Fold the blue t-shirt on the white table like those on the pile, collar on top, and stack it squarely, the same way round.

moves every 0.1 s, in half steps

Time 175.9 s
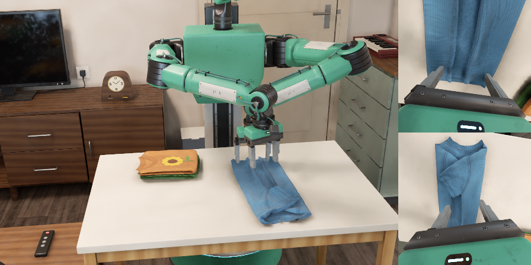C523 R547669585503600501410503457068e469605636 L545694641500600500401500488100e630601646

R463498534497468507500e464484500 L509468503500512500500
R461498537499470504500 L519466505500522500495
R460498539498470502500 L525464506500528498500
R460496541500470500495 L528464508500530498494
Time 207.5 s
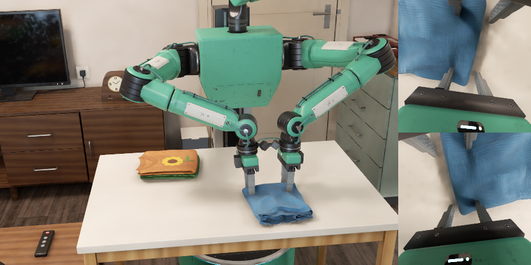C523 R538697592506599490509489401052e450609615 L569697595496599489491510599052e645598636

R500500502
R500502502 L498500502
R500504502 L498502502
R500504502 L500504502
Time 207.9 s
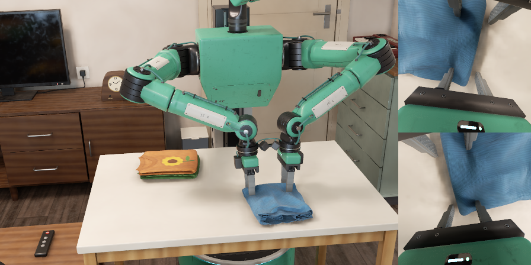C523 R538697592506599490509489401052e450609615 L569697595496599489491510599052e645598636

R500504500
R500504500
R500504502 L498502502
hold
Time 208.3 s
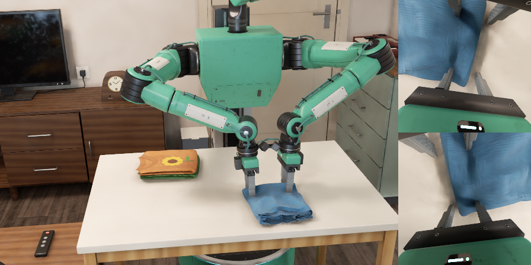C523 R538698592506599489509489401052e450610615 L569698595496599489491510599052e645598636

hold
R500502500 L500502500
hold
R500504502 L500502502
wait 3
R500502500500500500495 L500502500500500500495
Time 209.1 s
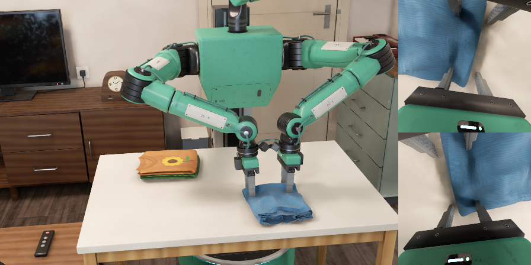C523 R538698592506599489509489401052e450610615 L569698595496599489491511599052e645598636

R500502498 L500502498
R499504496502500500493 L499502496502500500494
R499504496 L499502496
R500502498502500500494 L500504498500500500495
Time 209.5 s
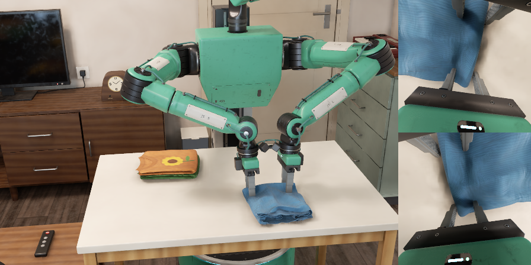C523 R539698591506599489509489401041e450610615 L569698594496599489491510599041e645599636

R499504496 L501504496
R499504496500500500495 L501502496502500500494
R499502496 L501502496
R499504496502500502494 L499504496500500500495
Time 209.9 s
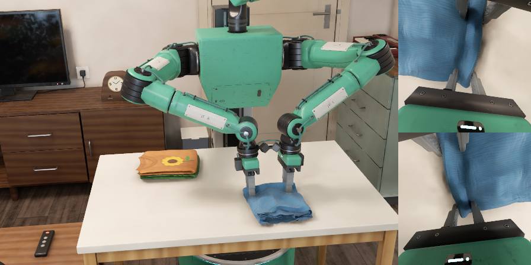C523 R539698590507599489509488401030e450610615 L569698593496599489491510599030e645599636

R499504496 L499504496
R499504496502500500495 L501504496500500502494
R499504496 L501502496
R499504496500500500494 L501502496502500500495
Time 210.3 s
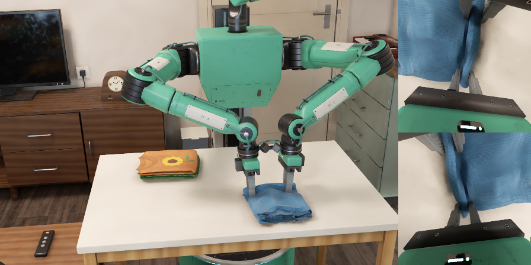C523 R539698589506599490509489401020e451610615 L569698592496599489491511599020e645599636

R499504494 L501504494
R499504494500500500492 L501504494500500500492
R499504492500500500492 L501502492500500500492
R501504492500500500495 L503504491500500500495
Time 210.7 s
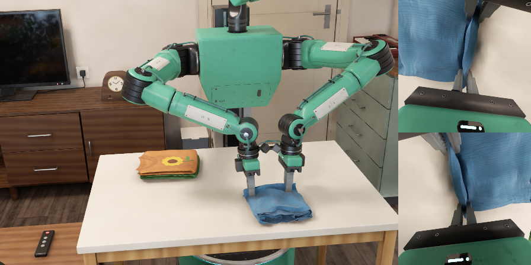C523 R539698587507599489510489401009e451610615 L569697590496599489491511599009e644599636

R499502494
hold
hold
hold
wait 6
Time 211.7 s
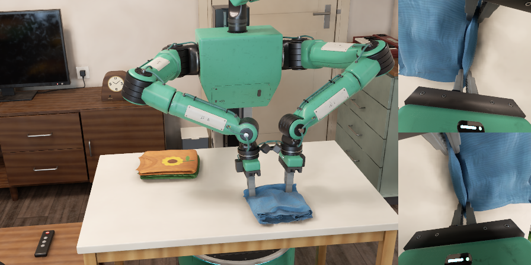C523 R539698587507599489510489401008e451611615 L569697590496599489491511599007e644599636

R499484496 L502490498
R499466494502502502500 L501472494
R499456494 L501462494502498500500
R499454494502500500500 L501456494
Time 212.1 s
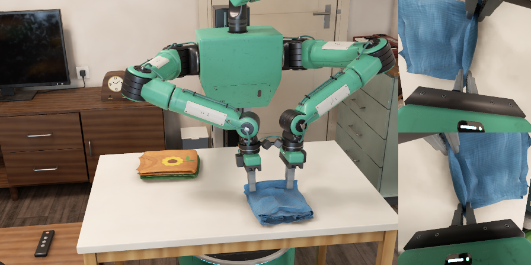C523 R539691585506599491509490401007e451608615 L570691588496599490490509599007e645598636

R499454494502500500500 L499454494502500500500
R499454492e504478501 L501454492e496480503
R501456494502500502500e506476501 L501456492502500500500e496480503
R501456494504500501500 L501456494504500499500e496484503
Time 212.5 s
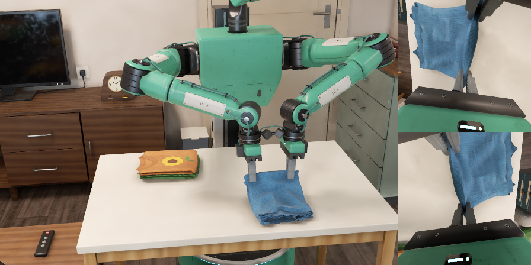C523 R539682583505600493510492401007e451603616 L570682586496600492490508599007e645593637

R501454494 L501456494e496484503
R499454496502502500500 L499454494502500500500
R500454498502500500500 L500454498502500500500
R498456498502500500500 L500454498502500500500
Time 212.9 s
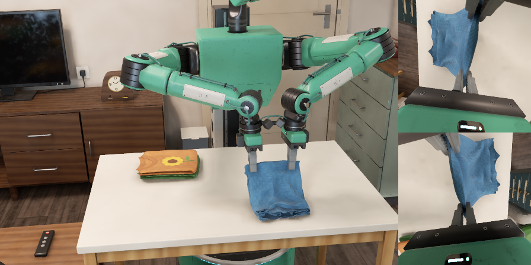C523 R539672582506600494509494401007e450599616 L570672585496600494490506599007e645589639

R500456498502500500500 L500456498502500500500
R500454498502500502500 L500456500502500500500
R500454500502500502500e507478503 L500454500502500500500
R500454502502502500500e505478503 L502454500502500500500
